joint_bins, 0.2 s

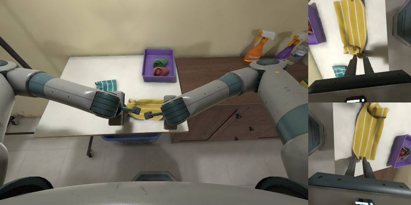R joints 72 23 -104 137 38 -100 25, 455 -62 858, 47 0 -88, 88 0 47, 23. L joints 74 37 -104 142 39 -93 17, 459 143 869, 43 -1 -90, -90 0 -43, 22. Torso joints 733. Base. Head 0 56. Camera 127 1 1446, 56 0 -83, 0 -100 0

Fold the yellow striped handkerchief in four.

134 130 140 133 152 128 126 55 138 133 134 130 152 133 123 53 128 128 128 128 128 128
